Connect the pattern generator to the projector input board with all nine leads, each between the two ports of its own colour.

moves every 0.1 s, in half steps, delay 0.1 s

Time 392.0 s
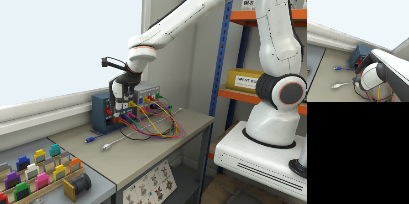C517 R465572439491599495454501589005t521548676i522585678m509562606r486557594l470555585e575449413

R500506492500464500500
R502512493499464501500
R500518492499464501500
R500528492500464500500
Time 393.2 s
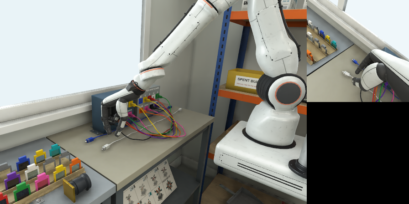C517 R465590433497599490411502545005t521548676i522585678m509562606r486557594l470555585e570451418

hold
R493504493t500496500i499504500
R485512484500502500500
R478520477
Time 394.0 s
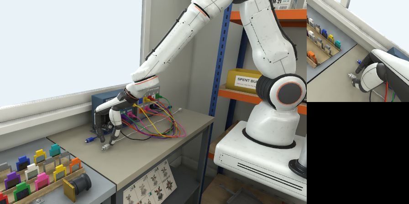C517 R459598428497599490411502546010t521544676i522588678m509562606r486557594l470555585e562455417

R500514500
R503508500
R503508500
hold
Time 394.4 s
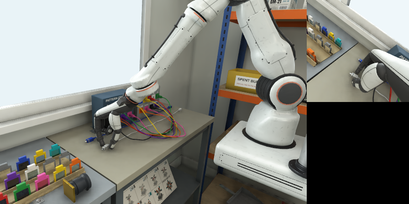C517 R459601428497599490411502546010t521544676i522588678m509562606r486557594l470555585e559457417

hold
hold
R503502500i499502500
Ri499502501
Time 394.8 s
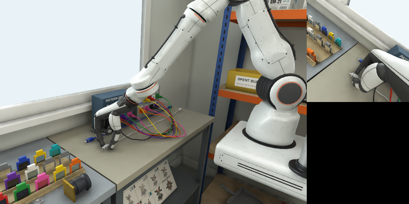C517 R459601428497599490411502546009t521544676i522587678m509562606r486557594l470555585e559457417

Ri499503501
hold
R503504500
Ri499504501
hold
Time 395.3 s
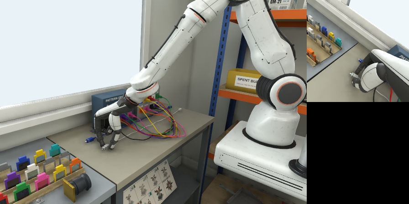C517 R459601428496599490411502546009t521544676i522587678m509562606r486557594l470555585e558457417

Rt500502501i500500501
Rt500504500i500497500
Rt500505500i500496500
Rt500507500i500494500
Rt500505500i501495500
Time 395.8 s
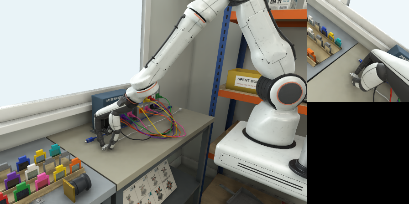C517 R459601428496599490412502547006t521547677i522586678m509562606r486557594l470555585e558457417

Rt500505500i501494500
Rt500501499
Rt501509497i502489496m500500498r500501498l500501499
Rt502518494i503480493m500499495r500500496l501500496
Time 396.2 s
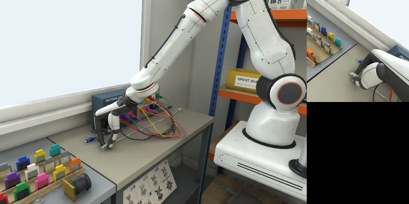C517 R459601428496599490412501547001t521550677i522583679m509562606r486557594l470555585e558457417

Rt503526490i505474489r500500496l501501496
Rt503525491i504475490m500500495r500500496l501501496
Rt503525491m500500495r500500496l501501496
Ri503475490r500500496
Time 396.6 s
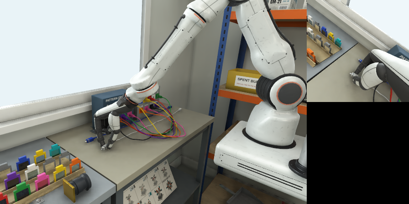C517 R459601428496599490411501546000t521552676i523581678m509562600r486557589l470557580e558457417

R506504500m500500496r500501496l500501497
Rm500500496r500501496l500501497
R506502500
R506488500m500500496r499501496l500501497
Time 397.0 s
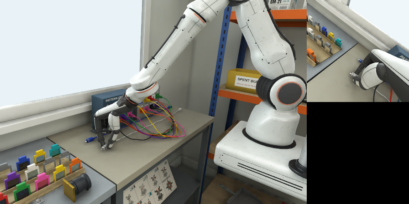C517 R459601428496599490411502546000t521552676i523581678m509562595r486558585l470558576e558457417

R506472500500502500500
R507454504500506500500m500501496r499501497l500501498
R510450507500510500500r500502498
R515458513500520500500
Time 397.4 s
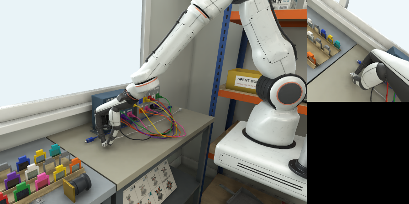C517 R459596428496599490413502548000t521552676i523581678m509562591r486558581l469559573e563455416

R522466518500530500500
R526470522500534500500m500501499r499502499
R526468525500536500500
R526468525500538500500
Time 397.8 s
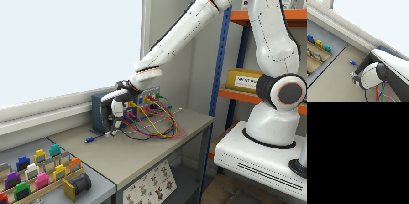C517 R463587432493599491424501565000t521552676i523581678m509563589r486560580l469559573e570451415

R526468525501538499500
R526468525500538497500
R525468526499538499500
R525468526500538500500
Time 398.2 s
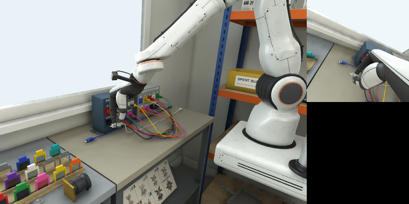C517 R469580438491599493449501586000t521552676i523581678m509564589r485561579l469559573e576449413

R525472526501538499500
R526476528501538499500
R526478528500538500500
R526480528500538500500
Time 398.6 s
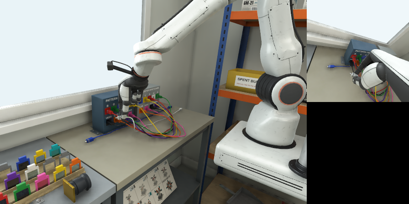C517 R473575443489599496472501596000t521552676i523581678m509564589r485561579l469559573e577448413

R527484529501538499500
R527488529501538499500
R526490531501540499500
R527494532501540499500t505525491
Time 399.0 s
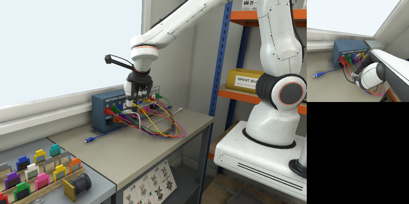C517 R478571449488599499501501600000t521552676i523581678m509564589r485561579l469559573e576448413

R527498532500538500500
R529502531500538500500
R530504532501538499500
R529506531501538499500
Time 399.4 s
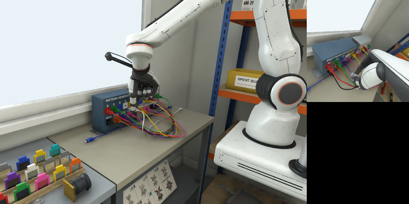C517 R485571457488599503534501594000t521552676i523581678m509564589r485561579l469559573e572450415

R526504533500538500500
R516508540500536500500
R501510548500534500500
R480514552500524500500
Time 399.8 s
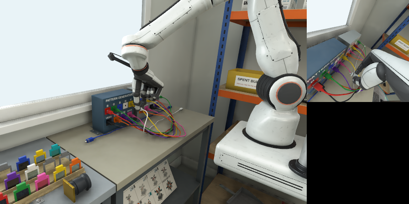C517 R489572464489599506556501583000t522552676i523581678m509564589r485561579l469559573e568452417

R461516552501512499500
R463512540
R474506525
R488500511
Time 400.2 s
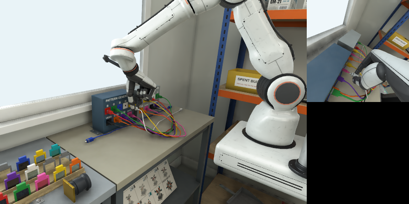C517 R482576474491599507566500575000t522552676i523581678m509564589r485561579l469559573e557458422

hold
hold
R501498501501500501500
R501498501
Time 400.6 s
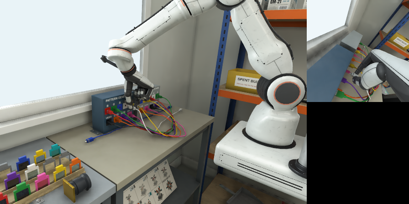C517 R481576475491599508566500575000t522552676i523581678m509564589r485561579l469559573e556459423

hold
hold
R497498503
R488496508
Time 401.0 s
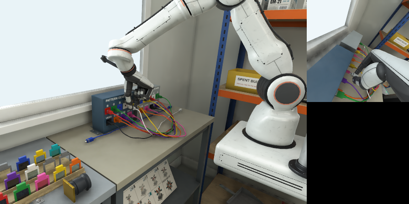C517 R480576476490599508566500575000t521552676i523581678m509564589r485561579l469559573e556460423

R484496512
R487498509
R490498507
R493498507
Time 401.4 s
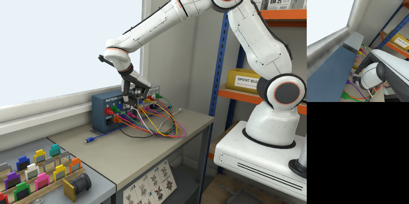C517 R477576478491599508566500575000t521552676i523581678m509564589r485561579l469559573e553461424

R494498508
R496498507
R497498503500500503500
R499496501
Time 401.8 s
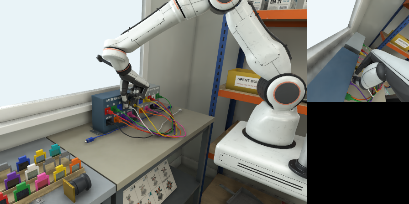C517 R475576479491599508566500575000t522552676i523581678m509564589r485561579l469559573e552463425

hold
hold
hold
R498496504500500500500
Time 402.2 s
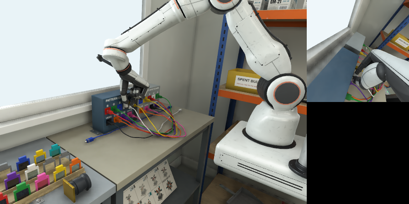C517 R475576479490599508566501575000t522552676i523581678m509564589r485561579l469559573e552463425

R497496506500502500500
R496498507
R498498507501502501500
hold
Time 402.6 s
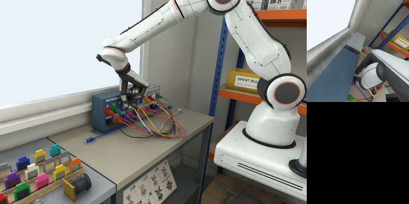C517 R475576480491599508567500574000t520552676i523581678m509564589r485561579l469559573e551463425

hold
hold
Rt505518494i503481493
R501498501t502506498i501494498l500501500
Rt500499500i500501500l500500501
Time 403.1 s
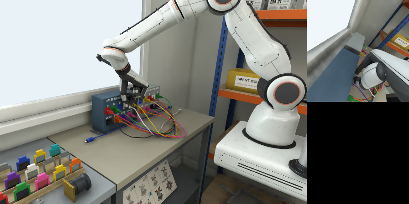C517 R475576480490599508567500574000t520552676i523581678m509564589r485561579l469559573e551463425

R503498500t500499500i500501500l500499500
R510502493500504500500t500498500i500501500l501499500
R519504485500506500500t501498500i500502500l501500500
R523506484501506501500t500497500i499503500
R520504487500506503500
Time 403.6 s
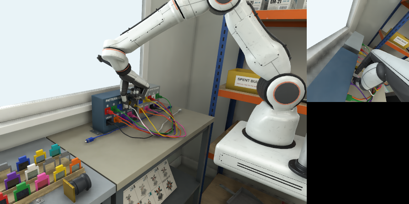C517 R476577478491599509569500572004t520549676i523583679m509564589r485561579l469559573e552463425

R512502492t500499500m500500503r500499502l500499502
Rt501500500m500498510r500497509l501497507
Rm500499507r500498506l501498505
Ri500500499m499499510r501496506l502498508
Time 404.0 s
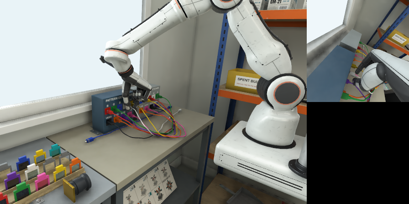C517 R478578477490599509571501571006t520547676i522586679m510563592r485560582l468558575e553462424

Rt501502500i501495499m499500509r500499508l501499506
Rt501504501i501494500r500499507
Rt501504500m500500504
Rt500505500i500495500
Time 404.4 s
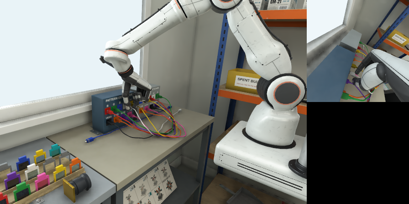C517 R479578477490599509571501570002t521549677i523583678m509562605r486557592l469555584e553462424

Rt500505500i500494500
Ri501494500
Rt501503499i501496499
Rt501514496i502486495m500500497r500501497l501501498
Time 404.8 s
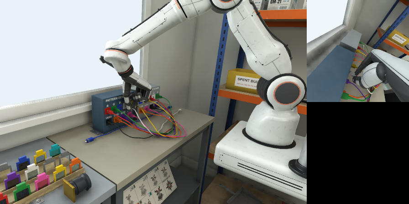C517 R479578477490599509571501570000t521553677i523578679m509562606r486557593l469555584e553462424

Rt502522493i503478492m500499495r500500496l501501496
R503498500t502525491i504475490r500500496
Rt502517495i503482494m500500495r500500496l501501496
Rt501513496i502486495m500500495r500501496l501501497
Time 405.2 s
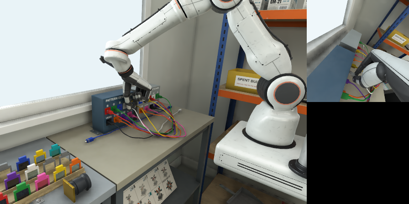C517 R479578477490599509571501570000t521555677i523576679m509561601r486557590l470556581e553462424

Rr500501496l501501497
Rm500500496r500501496l500501497
Rm500500496r500501496l500501497
R503498500500502500500
